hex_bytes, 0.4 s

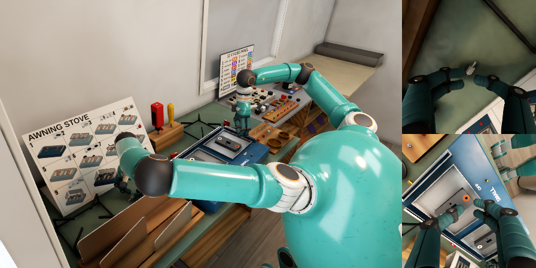R 195 600 931, 3 100 -9, 29 -9 -95, 16, tips 0 -17 146, 12 16 146, -12 15 147. L -216 734 688, 0 100 1, -99 0 13, 14, tips 0 16 129, 12 -14 131, -12 -15 131. Base. Camera 752, 3 55 83, 100 -5 0

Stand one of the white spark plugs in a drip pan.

800800800800800800DEE80080080080080080080080080080C8078BB800800800E32800800800800800800800800800800800800
